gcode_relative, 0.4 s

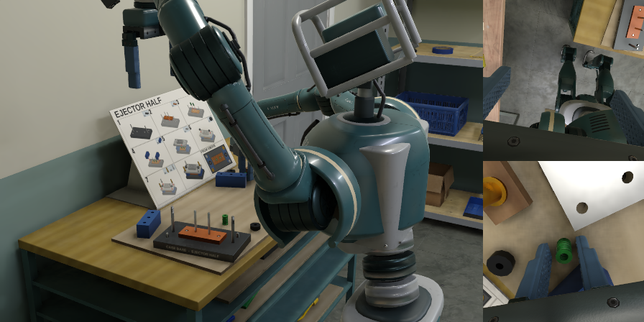R 561 -466 28, 0 0 -100, -96 28 0, 28. L 347 231 496, 0 0 -100, 0 -100 0, 110. Base. Camera -332 1073 713, 48 -81 -34, -86 -51 0

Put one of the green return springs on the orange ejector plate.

T1 G91 G1 X-0.1 Y0.0 Z-0.4 A0.0 B0.0 C0.0 S13.2
